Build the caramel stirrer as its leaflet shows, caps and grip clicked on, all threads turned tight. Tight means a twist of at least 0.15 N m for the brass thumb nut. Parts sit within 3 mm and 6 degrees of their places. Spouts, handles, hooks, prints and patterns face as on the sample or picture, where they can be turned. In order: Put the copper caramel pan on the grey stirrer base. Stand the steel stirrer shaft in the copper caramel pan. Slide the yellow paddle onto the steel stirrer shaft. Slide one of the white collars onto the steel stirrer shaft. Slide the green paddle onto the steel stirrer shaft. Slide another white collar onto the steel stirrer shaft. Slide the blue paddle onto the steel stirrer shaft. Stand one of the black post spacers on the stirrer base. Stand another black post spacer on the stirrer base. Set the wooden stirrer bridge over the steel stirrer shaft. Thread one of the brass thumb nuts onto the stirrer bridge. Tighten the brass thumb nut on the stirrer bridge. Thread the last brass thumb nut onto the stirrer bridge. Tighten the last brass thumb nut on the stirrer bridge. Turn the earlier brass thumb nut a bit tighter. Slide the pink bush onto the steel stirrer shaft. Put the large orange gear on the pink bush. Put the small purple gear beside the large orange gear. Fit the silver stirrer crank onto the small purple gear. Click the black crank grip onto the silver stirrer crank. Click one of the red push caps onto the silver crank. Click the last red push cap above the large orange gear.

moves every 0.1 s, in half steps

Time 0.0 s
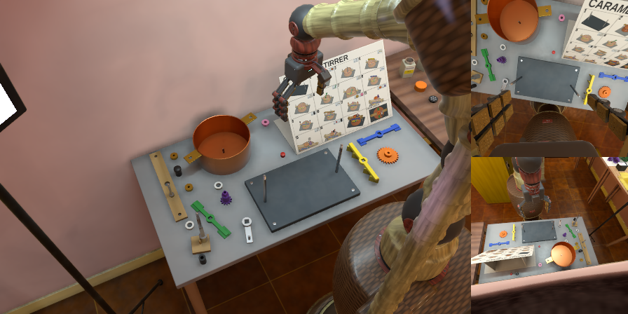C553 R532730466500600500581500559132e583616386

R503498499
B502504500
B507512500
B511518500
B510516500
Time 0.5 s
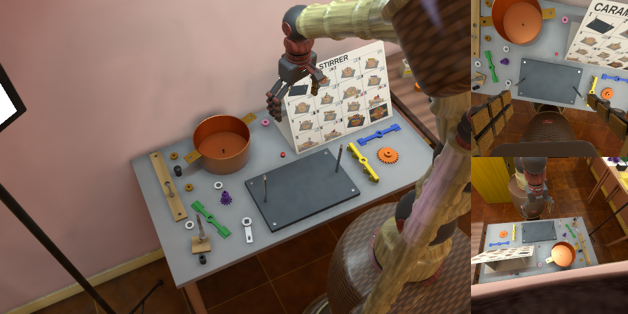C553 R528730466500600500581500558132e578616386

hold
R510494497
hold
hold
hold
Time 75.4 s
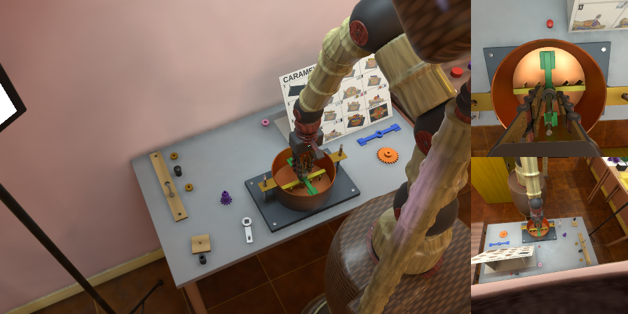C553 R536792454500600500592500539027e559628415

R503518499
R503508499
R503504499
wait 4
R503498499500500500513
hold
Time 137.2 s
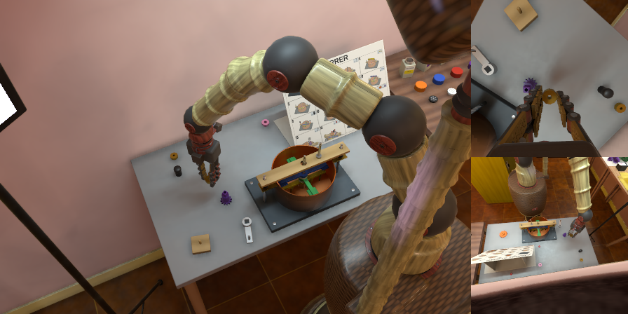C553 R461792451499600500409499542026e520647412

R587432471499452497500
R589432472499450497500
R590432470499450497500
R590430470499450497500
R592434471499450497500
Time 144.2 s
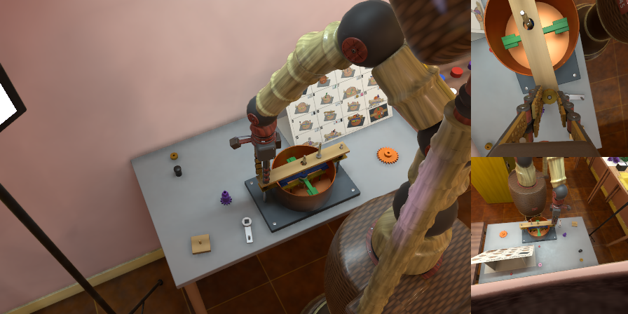C553 R504775440500600500518500402026e551621399

R504498500501604498510
R504498500500586500500
R504498500500562500500
R504498500501532498500
hold
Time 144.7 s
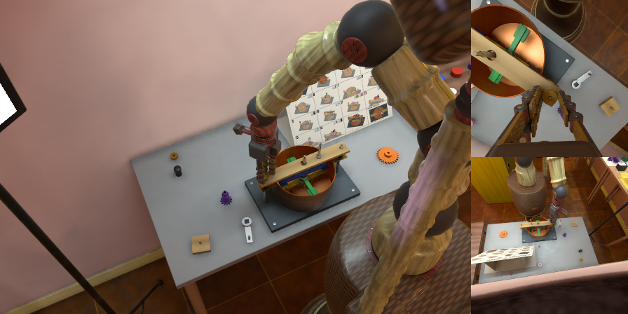C553 R504775440500600500451500413036e551621399

R501496498500500500500
hold
hold
hold
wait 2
R502496501500478500500
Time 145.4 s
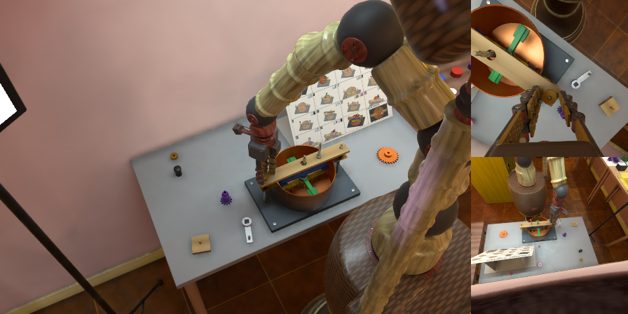C553 R504775440500600500452500412036e550621399

R502496501500452500500
R503498499499424502500
R504498500499402502500
R504496500500394500500
R503496499500392500500
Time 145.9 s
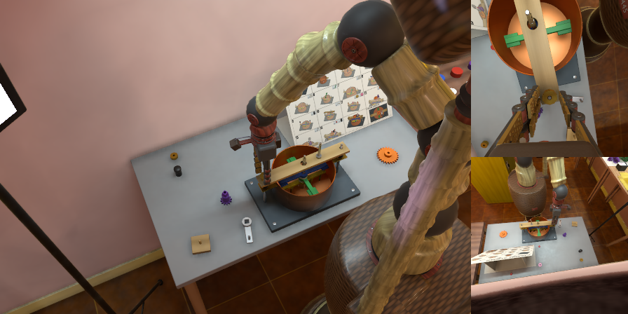C553 R504775440500600500532500405036e551621399

R503496499500392500500
R503498499500390500500
R502498501500390500500
R504498500500392500500
R504496500499392502500
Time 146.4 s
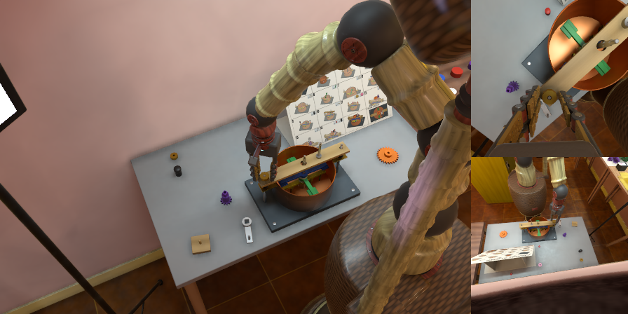C553 R504775440500600501598500478036e550621399

R503496499497392501500
R502496501500392500500
R502498501500390500500
R503498499500390500500
R503496499500392500500
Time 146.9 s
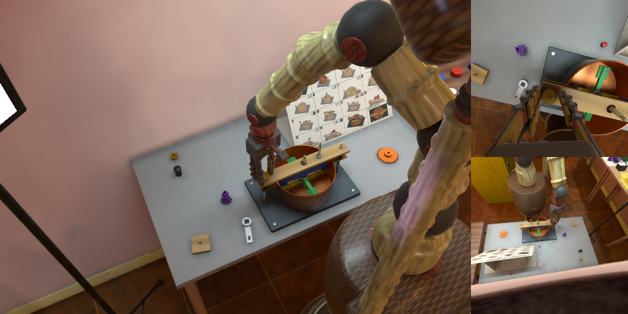C553 R504775440500600500570500572036e550621399

R504496500500392500500
R504496500499390502500
R503498499499390502500
R503498499500392500500
R503496499500392500500
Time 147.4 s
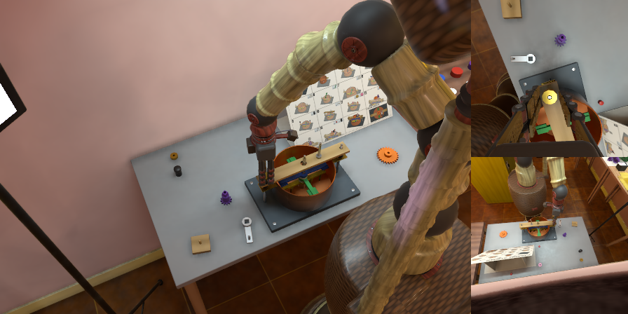C553 R504775440500600500475500597036e550621399

R502496501500392500500
R502496501500392500500
R503498499499390502500
R503496499499390502500
R504496500500392500500
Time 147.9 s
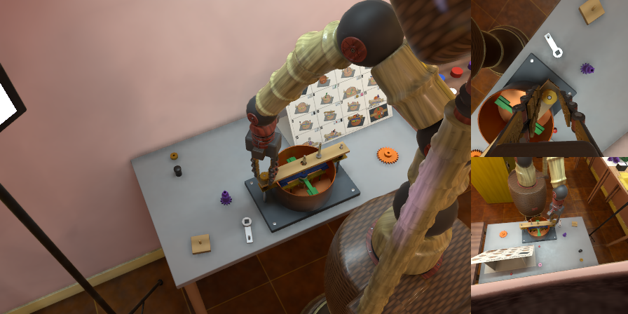C553 R504775440500600500404500529036e550621399

R503496499500392500500
R503498499499394502486
R503498499499414502500
R504496500500440500500
R503496499500468500500
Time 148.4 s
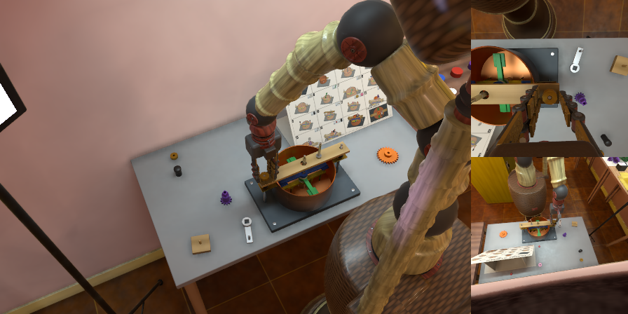C553 R504775440501600500411500455036e550621399

hold
R503498499500498500500
hold
hold
R504496502502524501500
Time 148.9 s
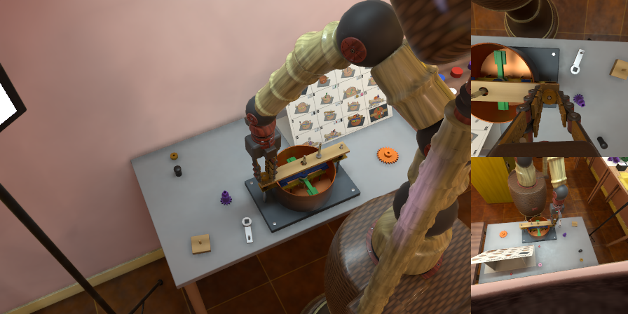C553 R504775440501600500412500453027e550622399

R504496502502550501493
R504496502500576500504
R504498500500598500500
R504498500500608500500
R504498500500610500500
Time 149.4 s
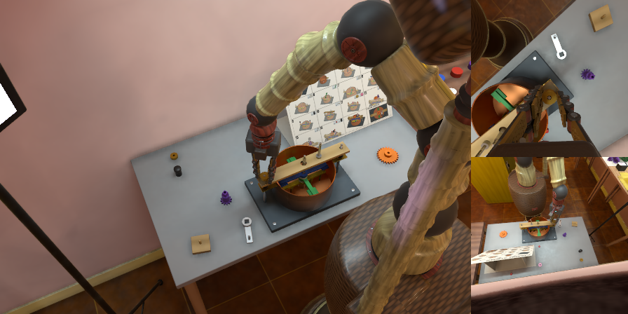C553 R504775440500600500406500534027e551621399

R504498500500608500500
R504498500501608498500
R504498500501610498500
R504498500500610500500
R504498500500608500500
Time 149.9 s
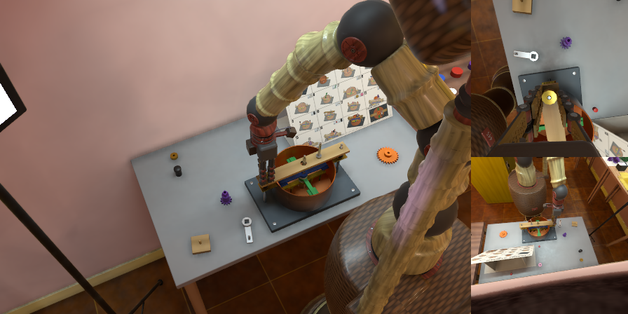C553 R504775440500600500470500595026e551621399

R504498500500608500500
R503498499500610500500
R503498499500610500500
R503498499500608500500
R503498499500608500500
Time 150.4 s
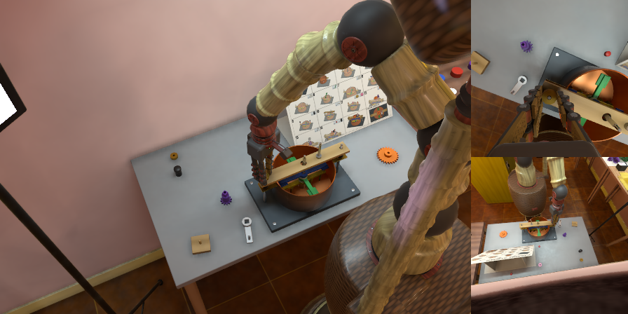C553 R504775440500600500573500568026e550621399

R503498499500610500500
R503498499500610500500
R503498499500610500500
R503498499500608500500
R503498499500608500500
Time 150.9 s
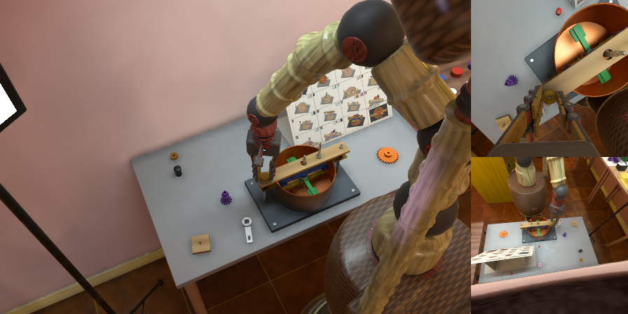C553 R504776440500600500596500474026e550621399

R503498499500610500500
R503498499500610500500
R502498501500608500500
R502498501500608500500
R502498501500610500500
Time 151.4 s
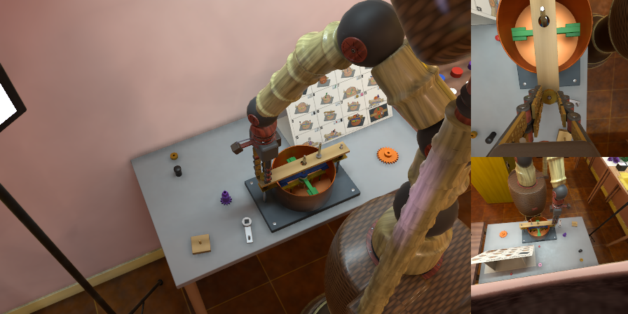C553 R504776440500600500528500404026e550621399

R502498501500610500500
R502498501500606500510
R502498501498586499500
R502498501498562499500
R504498500500534500500
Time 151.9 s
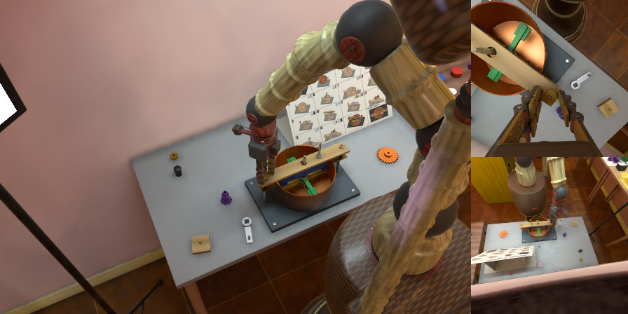C553 R503776440500600499452500412037e550622400

hold
hold
R503496499
hold
hold
R503496499500478500500
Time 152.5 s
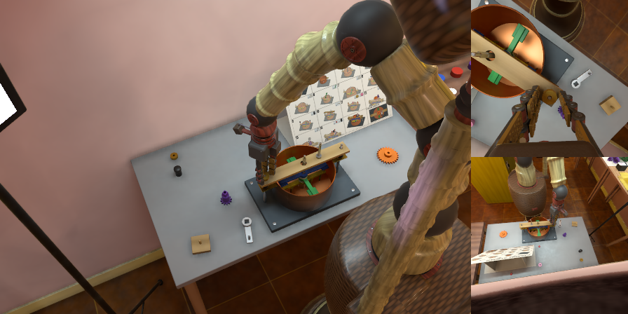C553 R504776440500600500450500413037e550621399

R503496499500452500500
R503496499500424500500
R503498499500404500500
R503498499500394500500
R504496500500392500500
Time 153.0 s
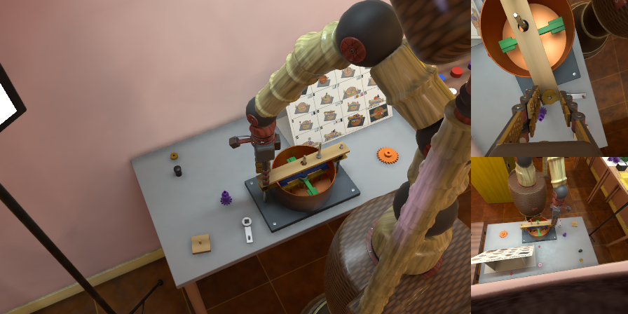C553 R504776440501600500521500402037e550622399

R504496502499392502500
R502496501499392502500
R503498499500392500500
R503498499500392500500
R503498499500392500500
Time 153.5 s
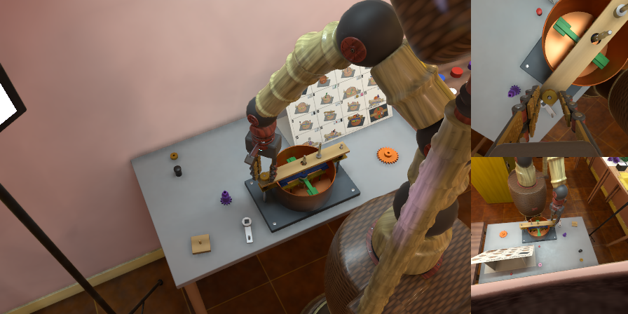C553 R504776440500600500594500466037e550621399

R504496500500392500500
R504496500500392500500
R503496499500392500500
R502496501500392500500
R502498501498392499500
